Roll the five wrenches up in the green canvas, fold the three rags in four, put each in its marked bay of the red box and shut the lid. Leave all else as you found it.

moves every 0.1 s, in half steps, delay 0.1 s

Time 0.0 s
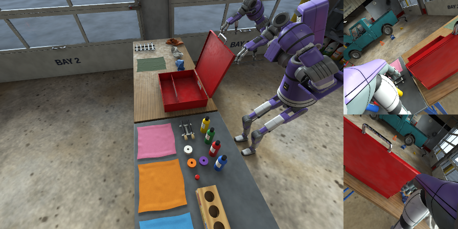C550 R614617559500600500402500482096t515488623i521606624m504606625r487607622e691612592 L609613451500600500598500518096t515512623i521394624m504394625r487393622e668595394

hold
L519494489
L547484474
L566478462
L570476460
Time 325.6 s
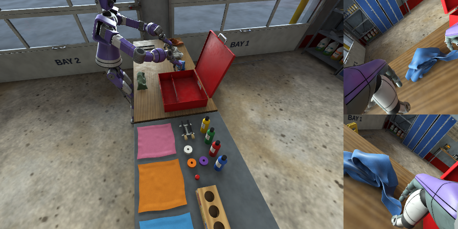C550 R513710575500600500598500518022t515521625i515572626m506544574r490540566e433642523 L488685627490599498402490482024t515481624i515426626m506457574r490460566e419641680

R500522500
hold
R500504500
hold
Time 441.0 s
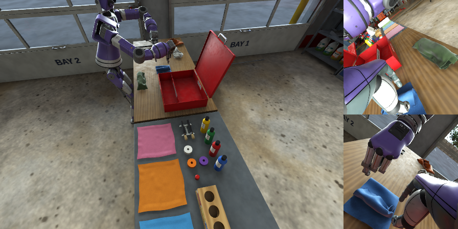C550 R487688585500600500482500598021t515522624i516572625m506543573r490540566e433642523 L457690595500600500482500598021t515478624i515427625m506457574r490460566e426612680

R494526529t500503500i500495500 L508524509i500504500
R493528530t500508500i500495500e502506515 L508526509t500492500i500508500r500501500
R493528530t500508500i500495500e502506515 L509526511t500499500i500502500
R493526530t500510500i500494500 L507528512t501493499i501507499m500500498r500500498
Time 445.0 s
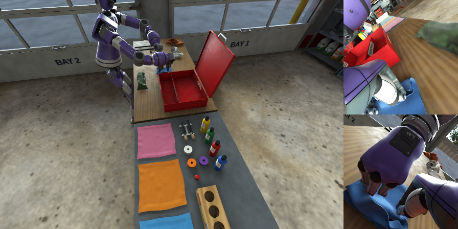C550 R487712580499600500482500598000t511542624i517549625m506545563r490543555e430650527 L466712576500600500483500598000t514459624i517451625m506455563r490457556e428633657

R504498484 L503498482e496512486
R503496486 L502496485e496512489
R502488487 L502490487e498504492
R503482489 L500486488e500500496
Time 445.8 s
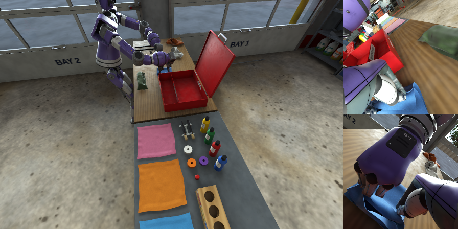C550 R489707574499600500482500598000t511542624i517549625m506545563r490543555e430648523 L467708570500600500482500598000t514459624i517451625m506455563r490457556e427635652

R503466501 L490466518e503486536
R501458506 L485456533
R502454511 L481452535
R501456509t505514495i503488495 L480456533
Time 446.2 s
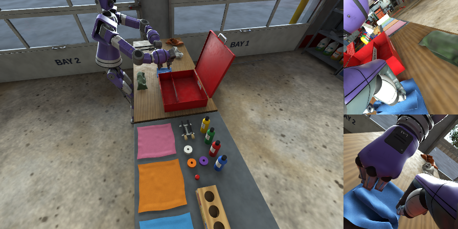C550 R489700574500600500482500598000t511542624i517549625m506545563r490543555e431644521 L465701573500600500482500598000t514459624i517451625m506455563r490457556e428631659

R502454508t504508497i502494498m500501498r500501499 L480454533t503484493i503515493m500499499r500500499
R502456508t503502499i499499500m501500500r500501500 L480456533t502493497i501506497m500499497r499499498
R502456508m500499503r500499503 L481456535t501497498i501502499m500500499r499500500
R501464506i499497499m500498505r500498505 L486466527i501502499m500501503r500501503
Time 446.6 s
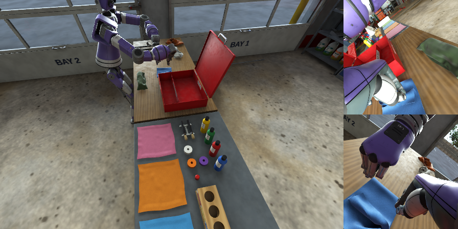C550 R490690575499600500482500598000t513542624i519551626m507546562r490544555e432641520 L460691580500600500482500598000t514459624i517450625m506454561r490456555e428625669

Ri500498499m500499505r500498505 L493484511t501497499m500501505r500502504
Rm500499504r500499504 Lt501497499m500501505r501502504
Rt501503499i500499500m500500503
Rt502500499i500503501m500500504r500499503 Lm500500502r500500502
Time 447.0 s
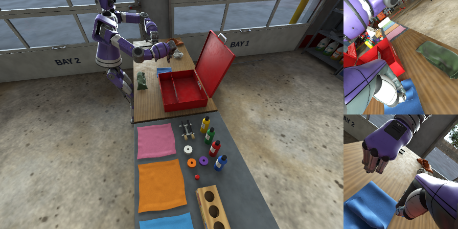C550 R490685576499600500482500598000t513540625i518550625m507544568r490541561e433639520 L458686584500600500482500598000t514460623i517449625m506456566r490458558e427622674

R498506504m500500504r500499503 L500506504498500501500m500500501
R492524510t502505498i501498499m500500502r500500502 L503526510495500499500m500500501e495514510
R487540513t501510497i501492497m500500499r500500499 L508542516492500498500
R485548514t502516494i502487494m500500497r500500497 L507548519490498499500
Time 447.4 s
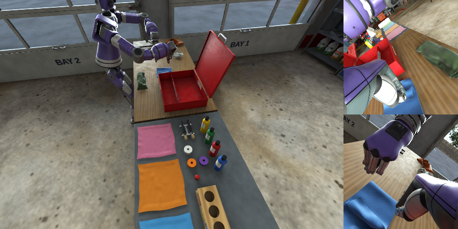C550 R489688577499600500482500598000t513540624i518551626m507544572r490540564e433640520 L459689584500600499482501598000t514460623i517449625m506456567r490458560e427624675

R483548515t501505499i500499500m500500497r500500497 L507550519490498499500
R482546513499500498500t501502499i498503500m500500497r500501498 L507548519490500499500
R484546512m500500499r500501500 L507548519489500497500
R482548513t501503499i499500500m500500501r500500501 L507550519489500497500i501503499
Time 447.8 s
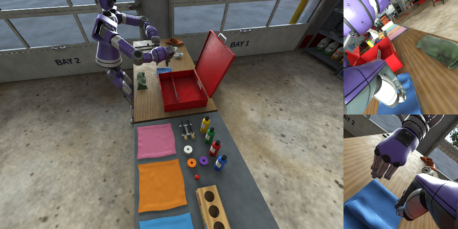C550 R485698580500600500482500598000t512541624i519550625m507544569r490541561e430645521 L460699588501600491482509598000t514460623i517449625m506456568r490458560e423633678

R486544511 L508544516492500498500
R492534507 L502534508
R497526502t502504499i501498499 L501524502
R500522500m500500499r500500499 L500520500e500506496
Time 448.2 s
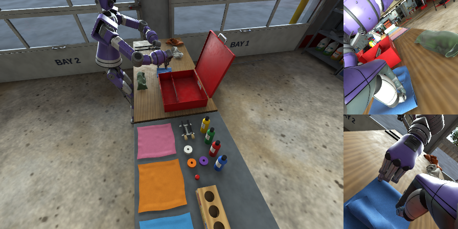C550 R482707582500600500482500598000t512541623i518551626m507544569r490541562e428650522 L462709591502599485482515597000t514460623i518449625m506456568r490458560e419641680

R502520499 L499518498
R500510500i500498499 Lt501496499i500505498
L500502500t501489496i501513495
Lt503481493i503520491m500500499r500500499
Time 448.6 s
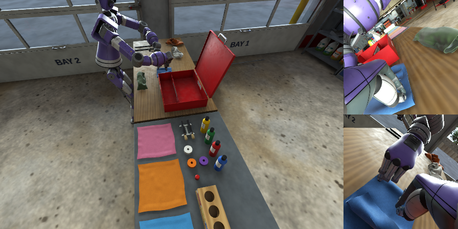C550 R483711582500600500482500598000t512542623i519551625m507544569r490541561e428651523 L462712591502599485482515597000t514460623i518449625m506456568r490458560e419643679

Lt503481493i503520491m500500497r500499497
hold
L500502500t504481493m500500497r500499497
Lm500499498
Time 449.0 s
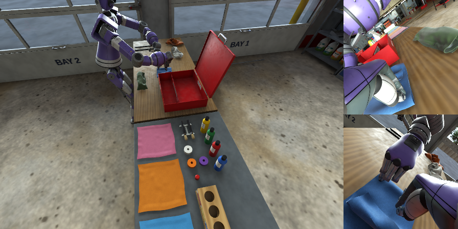C550 R482711582500600500482500598000t512542623i519552625m507544568r490541561e428651523 L462712591502599485482515597000t513459623i517451625m506456566r490458558e419643679

L499504498t504480493i504520491m500499498
hold
L500504500
L502504499t505479492i504521490
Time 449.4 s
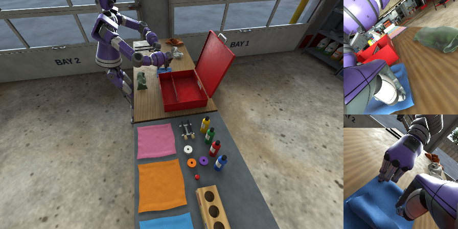C550 R482711582500600500482500598000t512542623i519552625m507544568r490541561e428651523 L461713591502599485482515597000t512459624i517451625m506455563r490457556e419643679

hold
L500502500
hold
hold
R500504500
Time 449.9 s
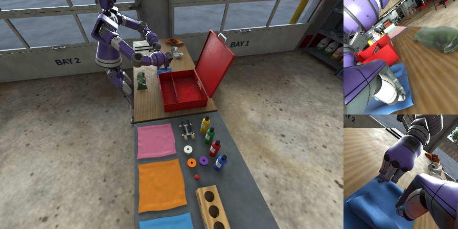C550 R482711582500600500482500598000t512542623i519552625m507544568r490541561e428651523 L462713591502599485482515597000t512459624i517451625m506455563r490457556e419643678

R501508497
R501510497 L500504500
R501508497
R502504492
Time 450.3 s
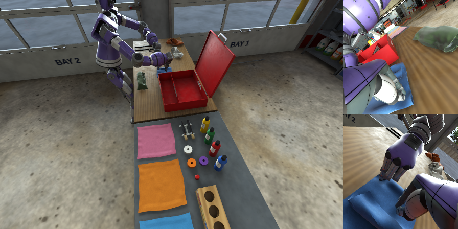C550 R482713582500600500482500598000t512542623i519552625m507544568r490541561e428651524 L461713591502599485482515597000t512458624i517451625m506455563r490457556e419643678

R503500486
R504500484e502490492
R502500485
R504500484
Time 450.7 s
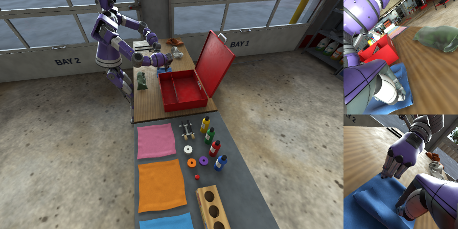C550 R483713579500600500482500598000t512542623i519552625m507544568r490541561e428651523 L461713591503599485482515597000t512458624i517451625m506455563r490457556e419644678

R503502482t502506498i500492497
R503500482t503514495i501484493m500500499r500501499
R502500485t504519492i503479490m500500497r500501498
R502500485t505519493r500501497
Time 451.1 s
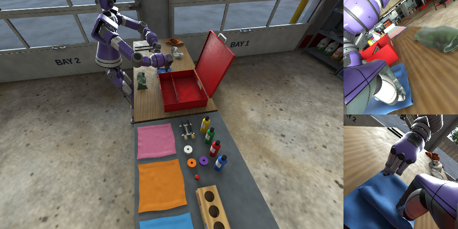C550 R484713576500600500482500598000t512543623i517550625m507544568r490541561e428650521 L461713591502599485482515597000t512458624i517451625m506455563r490457556e419644678

R502500485t506519493i504480491m500500497
R503500489m500501498r500501498
Rt507519493m500501498r500501498
Rm500501498
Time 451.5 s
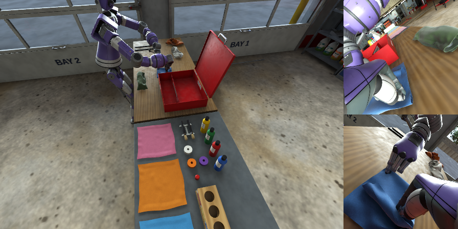C550 R484713573500600500482500598000t509544623i517549625m507544564r490543557e427650520 L461713591503599485482515597000t512458624i517451625m506455563r490457556e419644678

Ri504480490
Rt508519493 L501504502
hold
hold
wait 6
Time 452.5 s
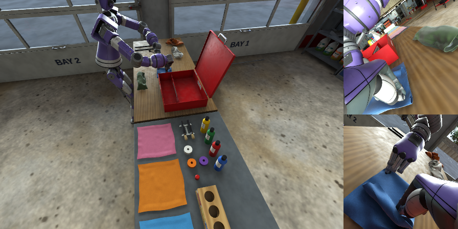C550 R484713573500600500482500598000t509544623i517548625m507545563r490543556e427650520 L462713591502599485482515597000t512458624i517451625m506455563r490457556e419644678

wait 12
R501500495
R504498488497500499500
R505498485
R504498488497500499500
R503498489496500500500
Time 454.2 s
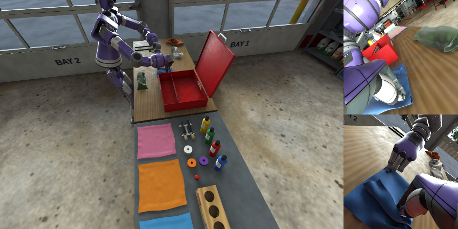C550 R485713571500600499482501598000t509544623i517548625m507545563r490543556e427649520 L462713591502599485482515597000t512458624i517451625m506455563r490457556e419644678

R503498489
R503500486497500499500
R505498485497500499500
R504498488495500499500
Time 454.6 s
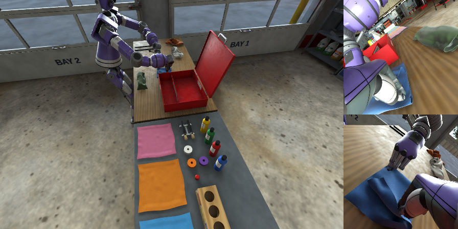C550 R485712568501600496482504598000t509544623i517548625m507545563r490543556e427648519 L462713591502599485482515597000t512458624i517451625m506455563r490457556e419644678

R504498488495500499500
R505500485495500499500
R504500484493500500500
R503500486493500500500
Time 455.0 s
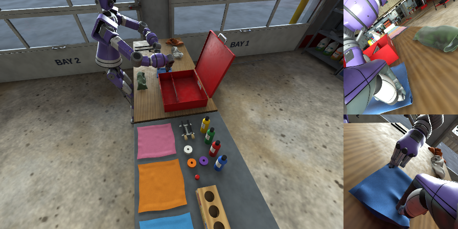C550 R486712565502600492482508598000t509544623i517548625m507545563r490543556e428647519 L462713591502599485482515597000t512458624i517451625m506455563r490457556e419644678

R503498486493500500500
R503500486493500500500
R503500486495500499500
hold
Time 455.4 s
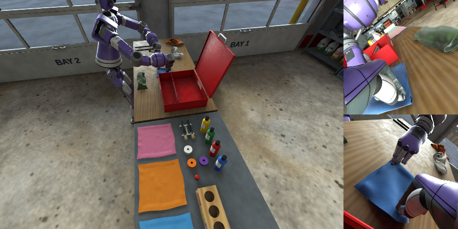C550 R487712562502599487482513598000t509544623i517548625m507545563r490543556e428646518 L462713591503599485482515597000t511458624i517451625m506455563r490457556e419644678

hold
hold
R501490502t508518493i504482491 L499496503t505480493i503519491
R501480502503500501500t507511496i502489495m500499504r500499503 L499486503503500501500t505487496i502512495m500501504r500501503
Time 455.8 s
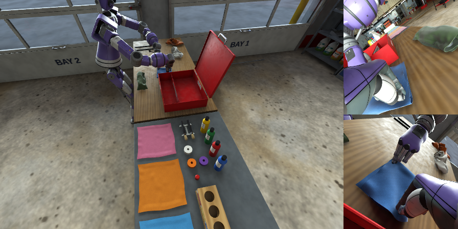C550 R487712560502599486483514597000t509544623i517548625m507545563r490543556e428646518 L462713591502599485482515597000t511458624i517451625m506455563r490457556e419644678

R500476500t507498500i500503500m500499508r500499505 L500480500505500501500t504500499i499497499m500502507r500503507
R498476501503500501500t506496501i499505501m499501508r500497507 L500478500505502501500t503500500i499497501m500500506r500501506
R500476500504500500500t505491501i498509501m499500506r500498507 L500478500504502500500t502506500i498493500m500500506r500501506
R501476502504498500500t503496500i499504500m500499505 L499476503504498500500t502503500i499497500m500500505r500500504
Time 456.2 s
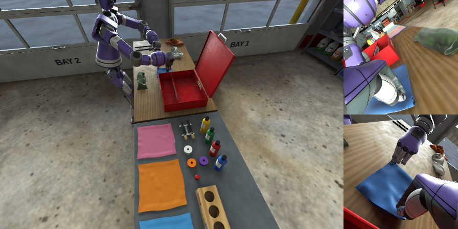C550 R487707561502599488483513598000t512541624i517552625m506544570r490541561e428644516 L462710591502599488482512598000t513459624i517447625m506456569r490459562e420640679

R501466509505498501500t501493500i499507500m500499503 L497468514505492501500t501508500i499492499r500501503
R503454517507500503500t501498500i500502500 L495460522505484504500t501502500i500497500
R503450521505500501500t500493500i499507500 L495456526507482503500t500506500i499493500m500500501e504450530
R505450523505500501500t500498500i500503500 L494454529505480501500t500503500i499497500e501448529
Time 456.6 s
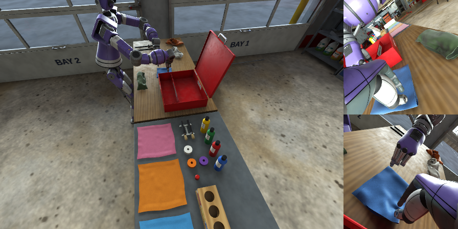C550 R488699563502600492482508598002t515534624i516559626m506544574r490540566e428642515 L461703594501600492476508597002t515466624i516441625m506456574r490460566e421634682

R504452519507500503500t500493500i499507500 L493456527505480501500t500507500i499493500
R505448520507500500500t500498500i499502500 L495454526507480503500t500502500i500498500
R502450520507500500500t500494500i499506500 L493456527507482503500t500506500i500493500
R504452519505500501500i500505500e510482501 L495458526507482503500t500505500
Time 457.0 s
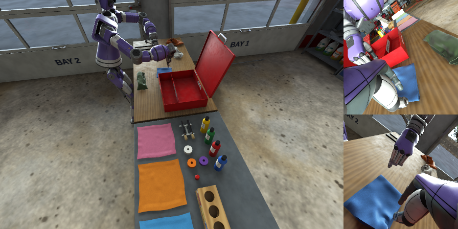C550 R489688568501600496482504598010t515529624i515564625m506544575r490540566e430639516 L460693600501600497462503592010t515471624i515436625m506456574r490460566e421624689

R503472512504500502500t500496500e507486500 L498474515
hold
L500500500500500500500
hold
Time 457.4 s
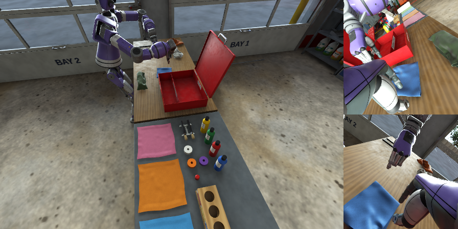C550 R489681570500600499482501598017t515525624i515569625m506544575r490540566e432637516 L459687604500600500454500589017t515475624i515431625m506456574r490460566e420620692

hold
hold
B501503500
B502509500
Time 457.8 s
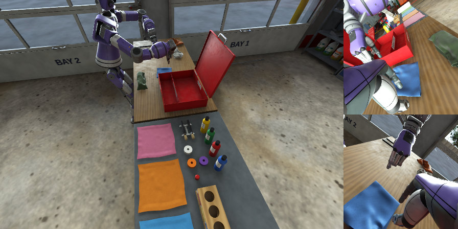C550 R489681570500600500482500598017t515525624i515569625m506544575r490540566e432637516 L459687604500600500454500589017t515476624i515431625m506456574r490460566e420620692

B503515500
B504520500
B505525500
B506529500
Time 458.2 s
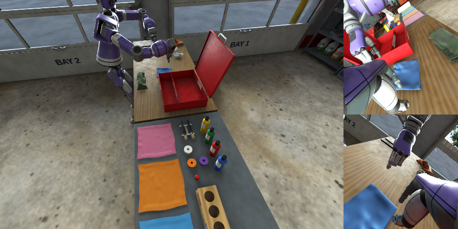C550 R489681578500600500482500598017t515525624i515569625m506544575r490540566e432637522 L459687612500600500454500589017t515476624i515431625m506456574r490460566e420620698

L501500502 B506532500
B507534500
B507534500
B507534500
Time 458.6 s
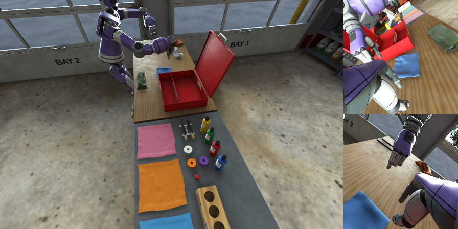C550 R489681593500600499482501598017t515525624i515569625m506544575r490540566e432637536 L459687626500600500454500589017t515476624i515431625m506456574r490460566e420620712

B507533500
B507531500
B506527500
B505523500
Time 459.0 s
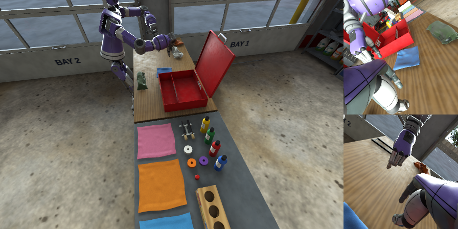C550 R490681605500600499482501598017t515525624i515569625m506544575r490540566e433637551 L460687639500600500454500589017t515476624i515431625m506456574r490460566e420620727

B503518500
B502512500
B501507500
hold
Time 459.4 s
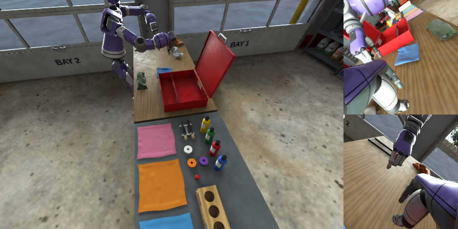C550 R490681614500600499482501598017t515525624i515569625m506544575r490540566e433637560 L460687648500600499454501589017t515476624i515431625m506456574r490460566e420620736

hold
hold
hold
hold
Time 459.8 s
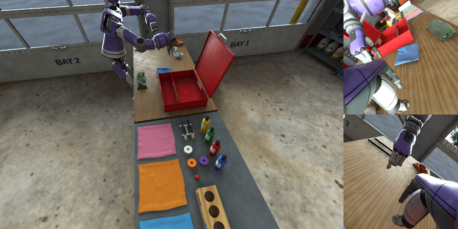C550 R490681614500600500482500598017t515525624i515569625m506544575r490540566e433637560 L460687648500600500454500589017t515476624i515431625m506456574r490460566e420620736

R501498509500514500500i500501500 L506496517500488500500t500501500
R500496516500530500500t501499500 L512492532500476500500i499499500
R500494516500534500500 L516490537500472500500
R500494516500534500500t500498500i499501500 L516492537500472500500t500501500i500499500
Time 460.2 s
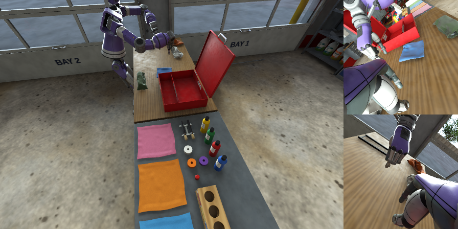C550 R490681617500600499496501600018t515524624i515570625m506544575r490540566e431638559 L462686653500600500444500583018t515476624i515430625m506456574r490460566e419620739

R501496518502534499500 L516492537500474500500i500499500
R501496518502534499500i500502500 L517492539500474500500t500502500i500499500
R501494518500534500500 L517492539500472500500i500499500
R501496518500534500500t500499500 L514492538500472500500i500499500
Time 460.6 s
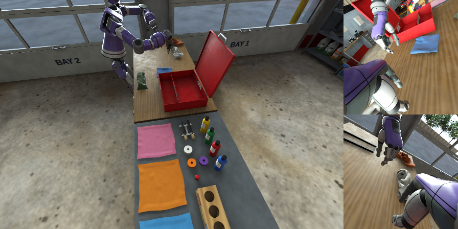C550 R490680621500600500522500598020t515523624i515571625m506544575r490540566e428638555 L465684661500600499428500570020t515477624i515429625m506456574r490460566e415620744

R500496516502534499500 L514492538500472500500i500499500
R500496516500534500500t500498500i500501500 L516492537500474500500t501501500i500499500
R501496518500534500500 L516490537500474500500i500499500e491492512
R500496519500534500500i500501500 L516490537503472501500t500502500i500499500e493490511
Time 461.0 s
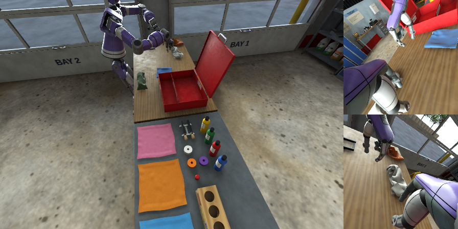C550 R490679624500600500547501588022t515521624i515572626m506544574r490540566e427638553 L468682670500600499415501553021t515478624i515428625m506456574r490460566e412620748

R500496519500534500500 L517492539501472502500t500501500i500499500e490494511
R501494518502534499500t500499500i499501500 L516490537500472500500t500501500i500499500
R501496518500534500500 L516492537500472500500t500501500i500499500
R499498517498534501500t500498500i500501500 L516494537502474499500i500499500
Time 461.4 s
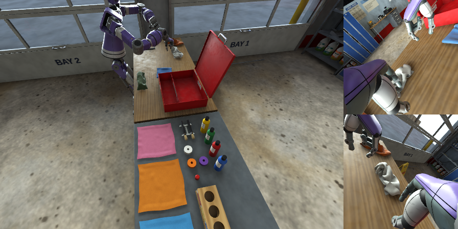C550 R491678628500600500568500573023t515520624i515573626m506544574r490540566e427639554 L472680678500600499406500533023t515480624i515427625m506456574r490460566e410619750

R501494518500532500500t500499500i500501500 L516492537502474499500t500501500i500499500
R501494518501534497500t500499500i500502500e510502513 L517490539500472500500t500501500i500499500
R501496518499534498500i500501500 L515490540500472500500t500501500i500499500
R501494518500534500500t500499500i500501500 L514492538500472500500t500502500i500499500
